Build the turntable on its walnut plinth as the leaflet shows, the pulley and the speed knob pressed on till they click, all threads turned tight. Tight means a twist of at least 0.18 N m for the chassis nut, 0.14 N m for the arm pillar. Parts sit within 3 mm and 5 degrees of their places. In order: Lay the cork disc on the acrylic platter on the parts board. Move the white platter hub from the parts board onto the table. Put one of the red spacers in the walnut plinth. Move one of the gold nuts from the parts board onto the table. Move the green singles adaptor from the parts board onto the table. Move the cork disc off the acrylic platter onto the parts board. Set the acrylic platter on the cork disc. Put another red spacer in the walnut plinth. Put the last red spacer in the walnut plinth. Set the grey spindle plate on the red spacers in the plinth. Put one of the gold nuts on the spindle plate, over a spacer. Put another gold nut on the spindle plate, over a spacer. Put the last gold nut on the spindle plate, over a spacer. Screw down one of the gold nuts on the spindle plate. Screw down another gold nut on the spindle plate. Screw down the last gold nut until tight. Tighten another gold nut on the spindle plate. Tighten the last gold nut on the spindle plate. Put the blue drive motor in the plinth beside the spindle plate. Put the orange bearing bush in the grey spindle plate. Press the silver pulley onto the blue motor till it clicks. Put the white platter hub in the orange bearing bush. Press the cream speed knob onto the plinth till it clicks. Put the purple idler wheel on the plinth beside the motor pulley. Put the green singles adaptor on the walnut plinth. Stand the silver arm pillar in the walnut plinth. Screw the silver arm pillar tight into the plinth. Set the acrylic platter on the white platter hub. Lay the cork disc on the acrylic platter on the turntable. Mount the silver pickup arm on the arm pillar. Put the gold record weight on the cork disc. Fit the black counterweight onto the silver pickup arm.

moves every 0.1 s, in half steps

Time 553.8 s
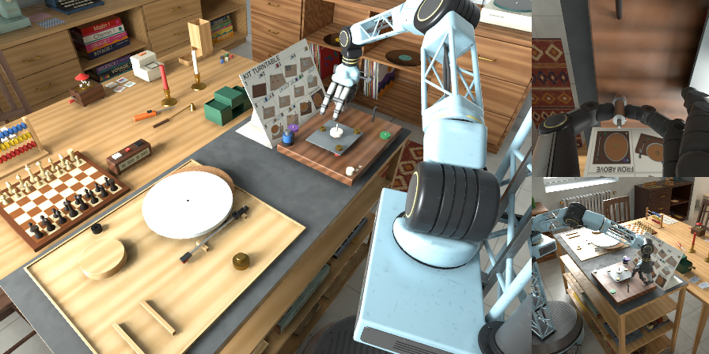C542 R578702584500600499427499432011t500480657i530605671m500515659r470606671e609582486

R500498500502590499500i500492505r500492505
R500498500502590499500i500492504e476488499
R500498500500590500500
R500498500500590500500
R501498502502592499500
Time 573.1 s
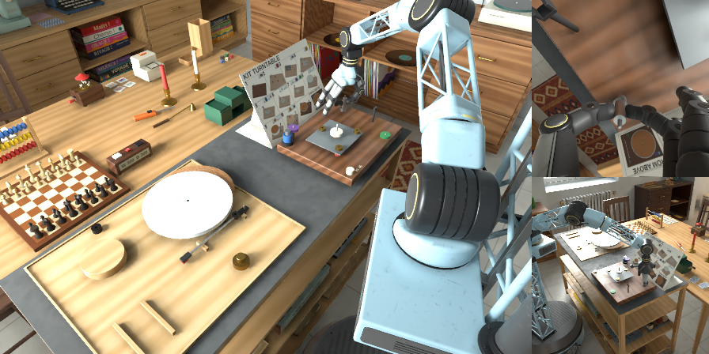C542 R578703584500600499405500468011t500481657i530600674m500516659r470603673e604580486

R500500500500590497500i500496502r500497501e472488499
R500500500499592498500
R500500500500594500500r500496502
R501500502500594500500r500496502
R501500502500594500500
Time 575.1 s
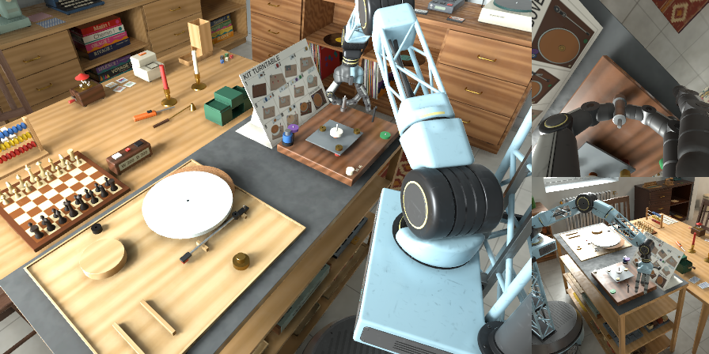C542 R578703585500600499599500489011t500481657i530595676m500515659r470596676e569575486

R500498497500526500500
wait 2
Rt500511494m500482490r500499500
Rt500505498m500492496
Rt500499500m500499500r500501500
Rm500501500r500501500
Rt500499500
Rm500501499
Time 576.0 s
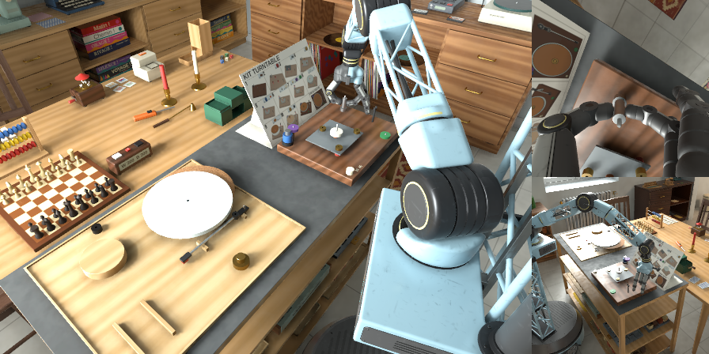C542 R579702585500600499597500478016t500478658i530595676m500517660r470596676e568575485

Rt500498499m500502499
Rt500494500i500507497m500507500r500507497
R500500500t500493500i500517491m500507500r500516491
Rt500496500i500521487r500517490
Rt500499500i500518488m500502500r500514491
Rt500501500i500513490r500512491
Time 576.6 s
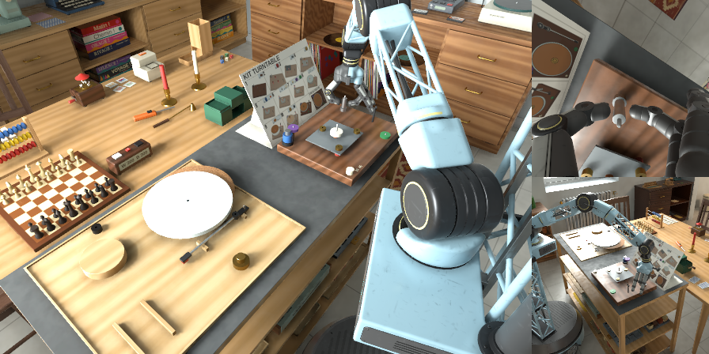C542 R579703585500600499598500478028t500473658i530613667m500524660r470611668e568575485

R500500500500496500500i500508493r500509493
R500500500500468500500i500505496
R500500500500432500500i500503497r500505496
R500498500500410500500i500505496r500504497
R500498500500406500500
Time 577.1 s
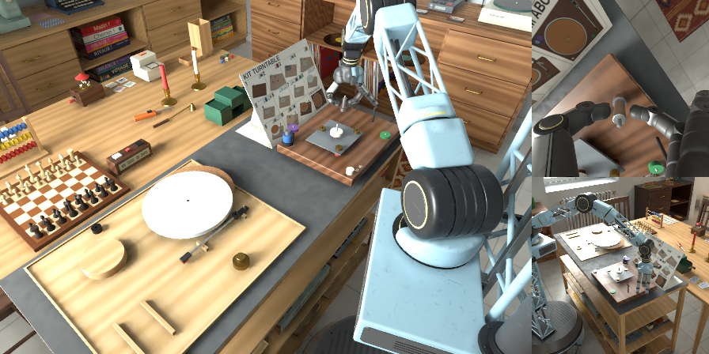C542 R579703585500600499598500520027t500474658i530622659m500524660r470623659e572575486

R500500500500406500500i500502498
R500500500500406500500e541498501
R499500498498406501500
R500498500498408501500
R500500500498408501500
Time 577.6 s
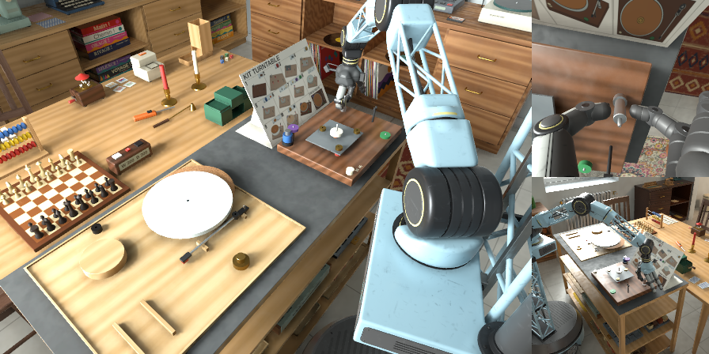C542 R579703585501600499547500588027t500474658i530624657m500524660r470624657e581575486

R499500498500406500500
R500500500500406500500
R500498500500406500500
R500500500498406501500
R499500498498408501500e541508501
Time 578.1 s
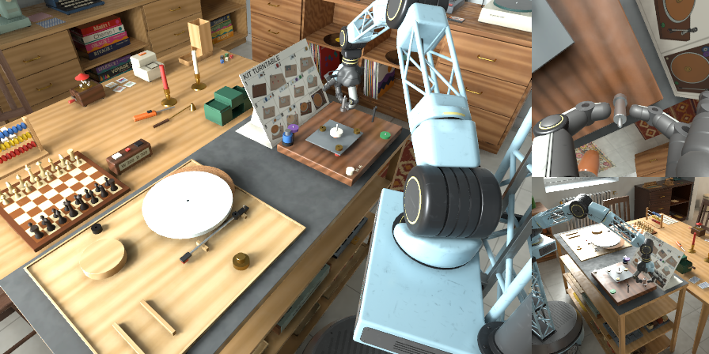C542 R578703585501600499462501592027t500474658i530624657m500524660r470624657e590575486

R499500498498408501500
R500500500500406500500
R500500500500406500500
R499500498500406500500
R500500497500408500500
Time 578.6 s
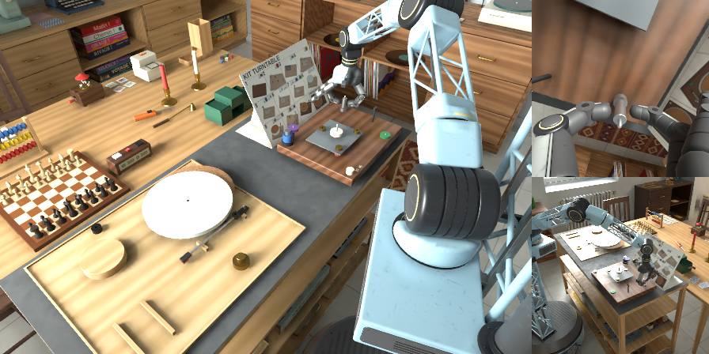C542 R578703585501600499404501530027t500474658i530624657m500524660r470624657e599578486

R499500498498410501500
R500500500498410501500e536516500
R500500500500410500500
R502498499500410500500
R499500498500412500500
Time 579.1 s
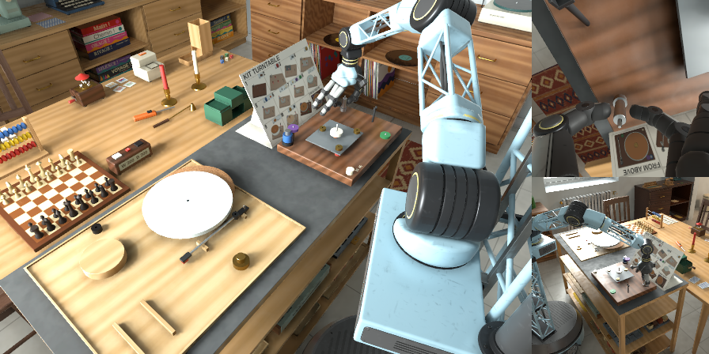C542 R578703584501600499415500448027t500474658i530624657m500524660r470624657e607581486

R500500500498412501500
R502500499498410501500e533520500
R502498499501410502500
R500500497501414502500
R500500500500442500500
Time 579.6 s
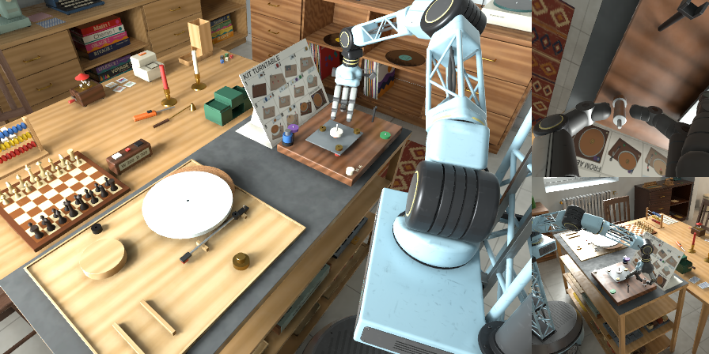C542 R578703584500600500481500402027t500474658i530624657m500524660r470624657e614585486

R497500500500476500500
hold
hold
Rt500501500m500499500
Rt500504500m500496500
Rt500505500
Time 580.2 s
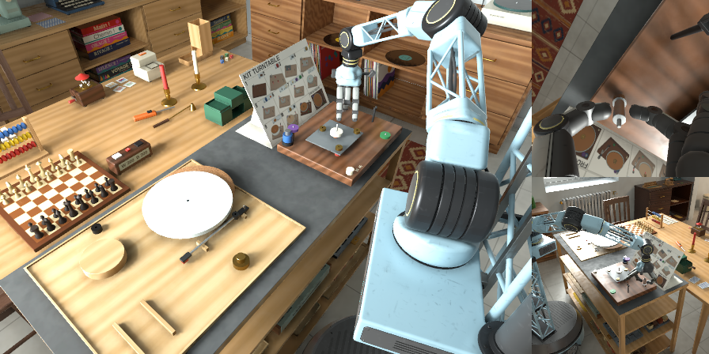C542 R578703584500600500491500400025t500475658i530624657m500523660r470624657e615586486

Rm500496500
Rt500503500m500496500
Rt500498500m500496500
Rm500496500
Rm500496500
Rm500495500
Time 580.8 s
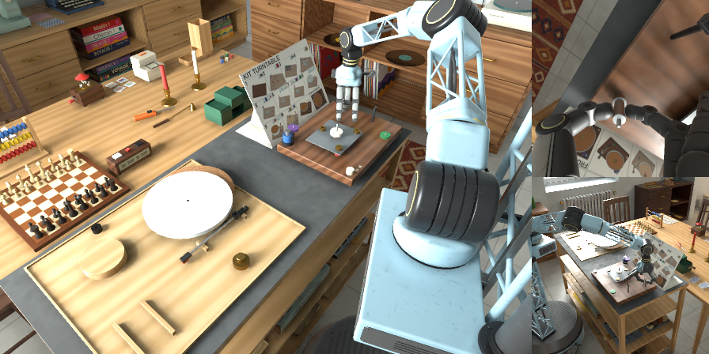C542 R578703584500600500491500400017t500476658i530624657m500516660r470624657e615585486

Rt500505498i500498501m500494497r500498502
Rt500510495i500494505m500487492r500493506
R501500502t500515493i500493506m500480487r500493506
R501498502500502500500i500492506r500492506
R500498500500530500500t500513494i500492506m500479488r500492506
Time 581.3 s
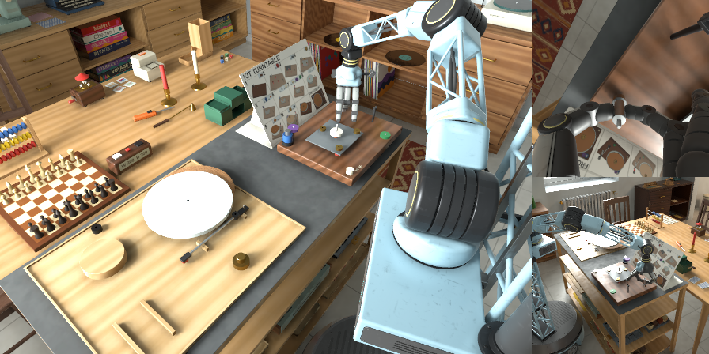C542 R578703584500600500488500401012t500480656i530616664m500515659r470616664e615586486

R500498500500566500500i500492506r500492506
R500498500500586500500i500492505r500492505e480488500
R500498500500590500500t500512494i500492505r500492505
R500498500500590500500i500492505r500492505
R500498500502590499500i500492505r500492505
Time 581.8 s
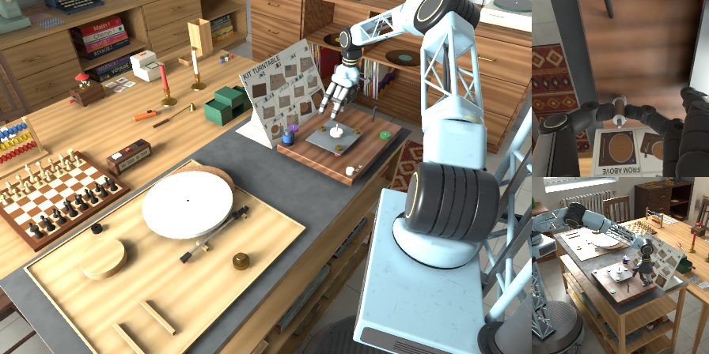C542 R578703584500600499421500439011t500480657i530603672m500515659r470604672e609582486

R500498500502590499500i500492504r500493504
R500500500500590500500
R500500500500590500500e476490501
R502498499499590498500i500497501r500498500
R502498499499592498500
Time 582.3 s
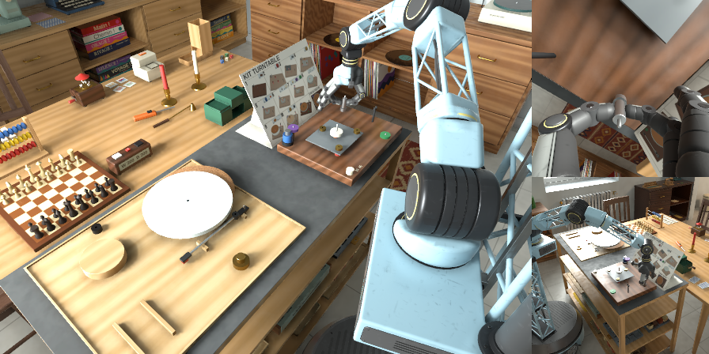C542 R578703585500600499400500510011t500480657i530596675m500515659r470598675e601579486

R502500499502594499500r500498501
R502498499502594499500r500498501
R502498499500594500500
R502500499499594498500e472494499
R502498499499594498500
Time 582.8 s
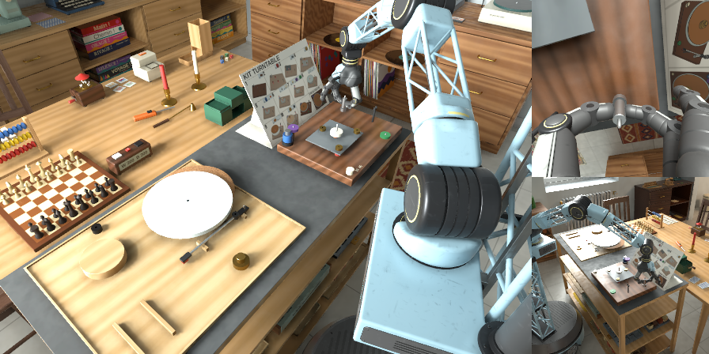C542 R578703585500600499451501587011t500480657i530595676m500515660r470595676e593576486

R502498499500594500500
R502500499502594499500
R502500499502594499500
R502498499499592498500
R502498499500592500500
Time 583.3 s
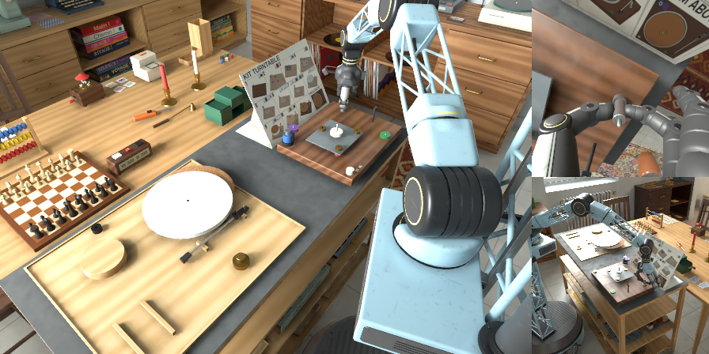C542 R578703585500600499536501593011t500480657i530595676m500515660r470595676e583575486

R500500497500594500500
R500498497500594500500e472500499
R500500497500594500500
R500500497500594500500
R500498497500594500500
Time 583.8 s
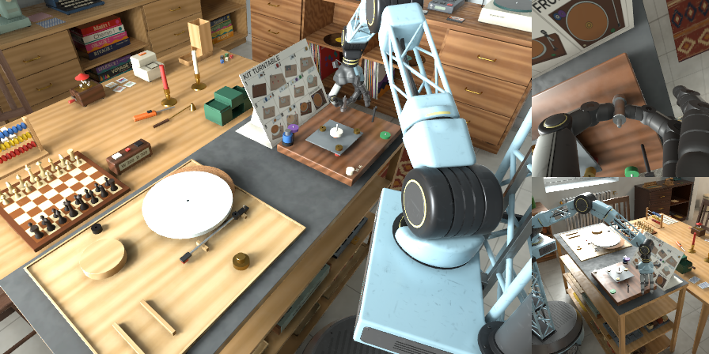C542 R579703585500600500595500532011t500480657i530595676m500515660r470595676e575575486

R500498497500594500500
R500500497500592500500
R500498497500562500500
R500498500500524500500
hold
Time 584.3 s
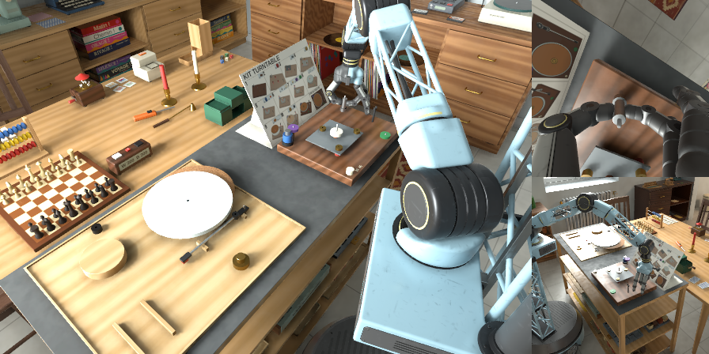C542 R579703585500600499598500478011t500480657i530595676m500515660r470595676e568576485

hold
hold
R500498500500500500500
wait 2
Rt500507497m500486493
Rt500501499m500497499
Rt500499500m500500501
Rm500501500
Rt500500499
Rt500499499m500501499
Rt500496500m500503499
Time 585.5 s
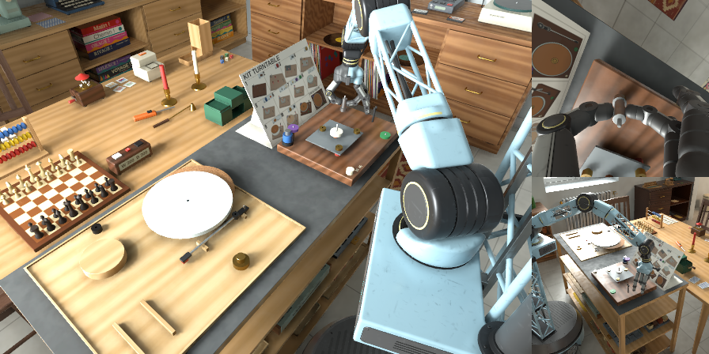C542 R579703585500600499598500478016t500478657i530595676m500517660r470595676e568576485

Rt500493501i500513493m500508499r500513493
Ri500517491r500517491
Rt500498500i500517490m500504500r500517490
Ri500515490r500516489
Rt500501500i500513490r500513490
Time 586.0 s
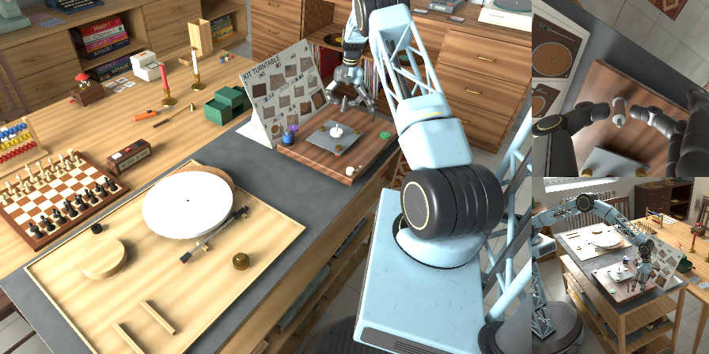C542 R579703585500600499598500478028t500473657i530614665m500524659r470615665e568576485

R499498498500486500500i500510492
R500498500500450500500r500505496
R500500500500418500500e537494502
R500500500500406500500
R500500500500406500500i500501499
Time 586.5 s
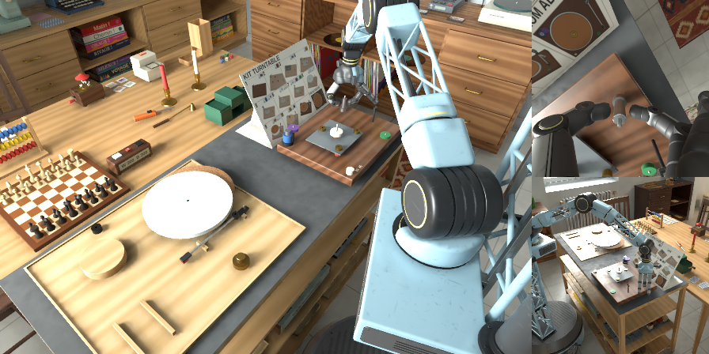C542 R579703585501600500596500529027t500473658i530624658m500524659r470624657e573575486

R500500500498406501500
R500500500498406501500
R502500499500408500500
R499498498500408500500
R497498500498406501500
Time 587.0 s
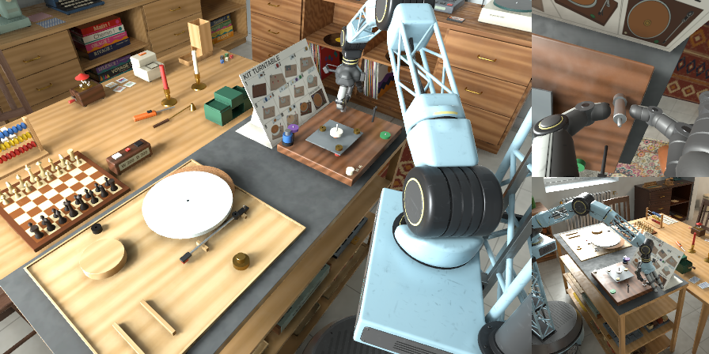C542 R579703585501600500547500588027t500473658i530624657m500524659r470624657e582574486

R500500500498406501500
R500502500500406500500e541506501
R499500498500406500500
R500498500500408500500
R500498500498408501500
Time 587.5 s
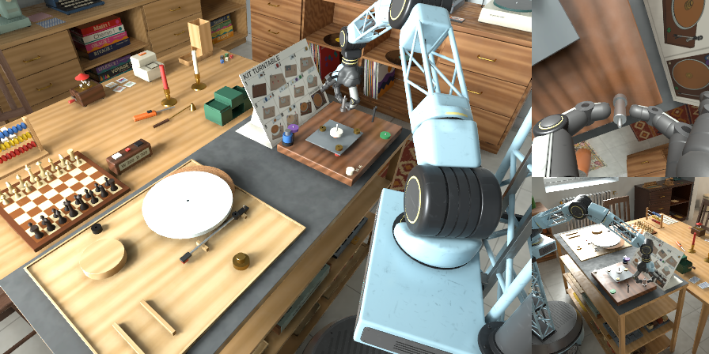C542 R578703585501600499454501589027t500473658i530625657m500524659r470624657e591576486

R499500498498406501500
R500500500500406500500
R499500498500406500500
R499500498500408500500
R502500499498408501500e536514500
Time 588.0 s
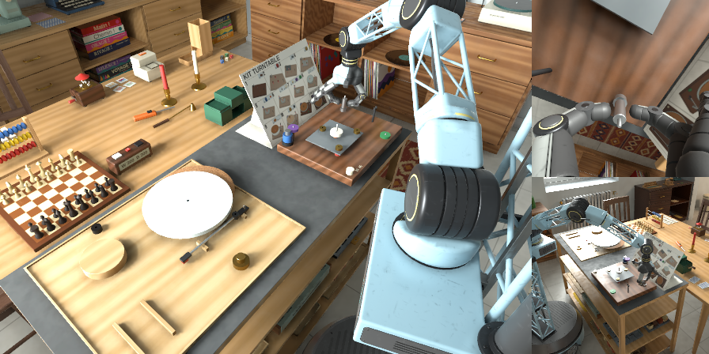C542 R578703585501600500402501521027t500473658i530625657m500524659r470624657e599578486

R502500499498410501500
R502500499500410500500
R499498498500410500500
R499500498500410500500e533516500
R502500499500412500500
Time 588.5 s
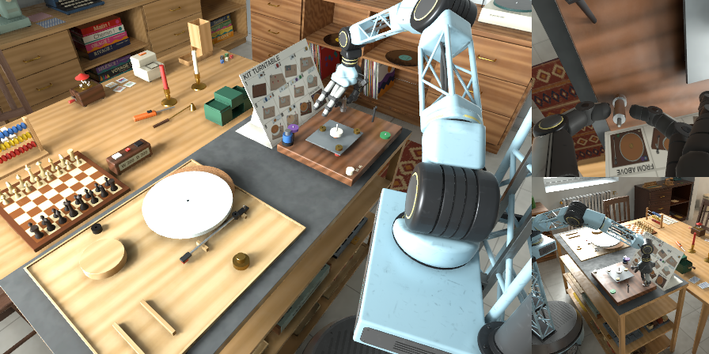C542 R578703584501600499419500441027t500473658i530625657m500524659r470624657e608581486

R502500499500412500500
R498498501500410500500
R499500498498410501500
R502502499498424501500
R500500500500460500500
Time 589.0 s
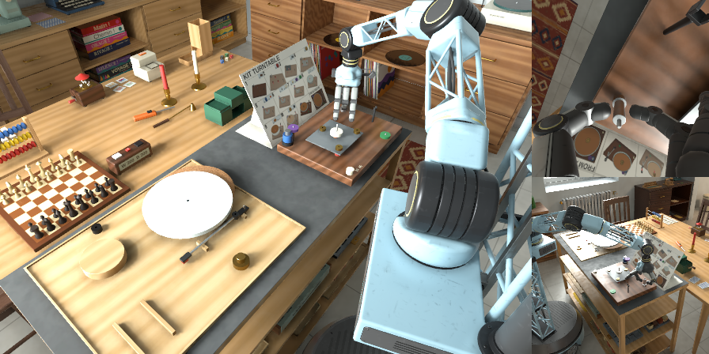C542 R578703584501600499481499402027t500473658i530625657m500524659r470624657e614586486

hold
R500498500500500500500
hold
hold
Rt500503500m500498500
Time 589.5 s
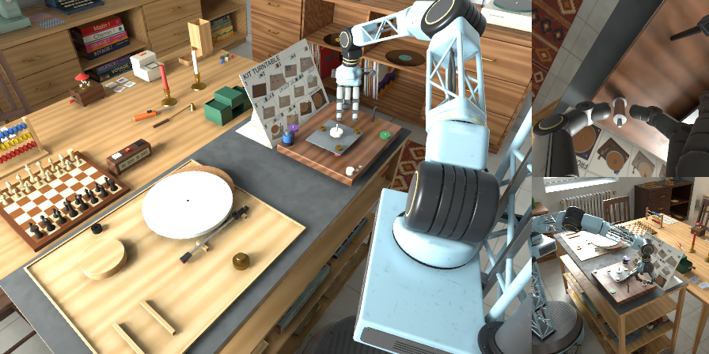C542 R578703584501600499492499400027t500473658i530625657m500524659r470624657e614586486

Rt500505500m500496500
hold
Rt500504500m500496500
Rt500503500m500496500
Rt500503500m500496500
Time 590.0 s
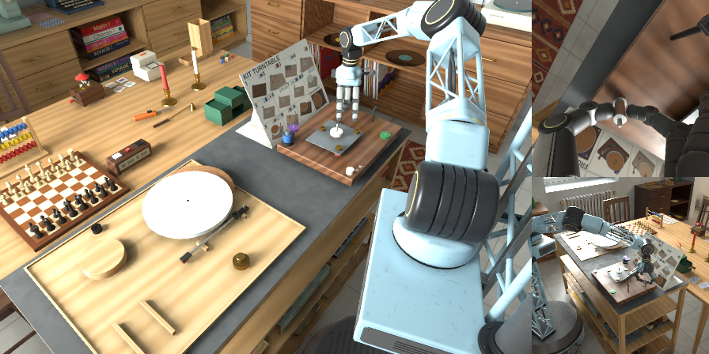C542 R578703584501600499491499400016t500479658i530625657m500518659r470624657e614586486

Rt500498500m500496501
Rt500500499m500499500
Rt500505497i500496504m500491495r500498502
Rt500511494i500493506m500484490r500494505
R500500500500514500500t500514493i500493506m500480488r500491507
R500500500500548500500t500512494i500492506r500492506e493494498
